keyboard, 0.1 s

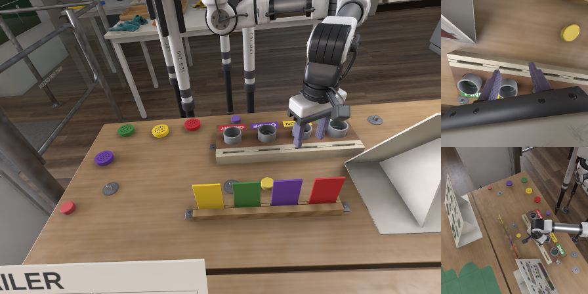R 180 397 434, 0 100 1, -93 1 -38, 54. Base. Camera 478, -6 68 73, 100 9 0

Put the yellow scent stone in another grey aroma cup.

> a20 f3 s14 e3
